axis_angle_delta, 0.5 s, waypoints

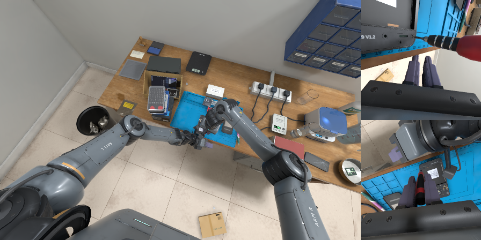R 486 -51 99, 0 0 -100, 16 99 0, 19. L 435 -108 -13, 15 -80 -59, -6 -60 80, 12. Camera 213 19 886, 34 12 -93, 34 -94 0

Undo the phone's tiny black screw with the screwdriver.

right position: -0.2 -0.1 -0.4; rotation: 0.00 -0.01 1.00 19.6; gripper: 0.0
left position: 0.0 0.0 0.0
